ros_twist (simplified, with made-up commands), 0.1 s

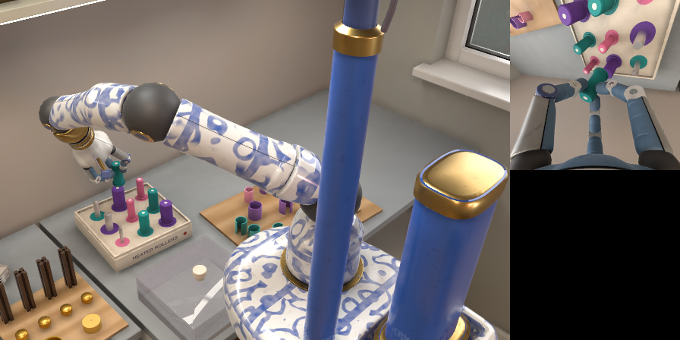R 620 109 967, 15 -50 -85, 73 64 -24, 17, tips 0 -21 146, 9 5 142, -16 9 145. Base. Camera -419 674 1750, 58 -59 -56, -70 -71 2

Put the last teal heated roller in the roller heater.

twist: {linear: {x: 0.108, y: 0.142, z: -0.038}, angular: {x: -0.17, y: 0.07, z: 0.07}}
gripper: {position: 0.002}
thumb: {thumb_x: -0.010, thumb_y: -0.003, thumb_z: 0.000}
index: {index_x: 0.014, index_y: 0.009, index_z: 0.006}
middle: {middle_x: 0.000, middle_y: 0.000, middle_z: 0.000}
cmd_vel: {linear: {x: 0.000, y: 0.000}, angular: {z: 0.00}}
